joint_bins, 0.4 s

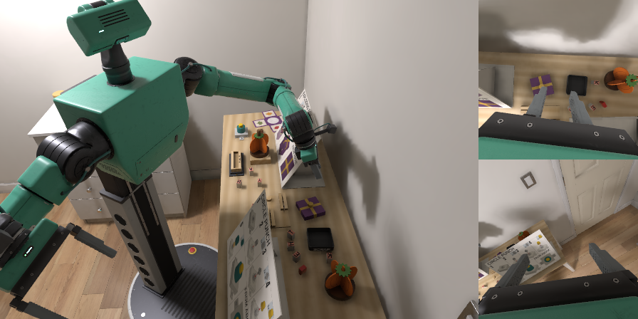R joints -11 68 58 128 -87 91 19, 423 -475 549, 71 24 -67, 18 -97 -16, 110. L joints 54 48 -57 116 -131 99 76, 580 266 266, 33 14 -93, 38 -93 0, 42. Torso joints 799. Base. Camera 817 -586 1034, -42 65 -63, 87 49 -8

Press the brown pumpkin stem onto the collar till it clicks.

128 128 128 128 128 128 128 255 117 176 149 157 149 125 136 97 128 128 128 128
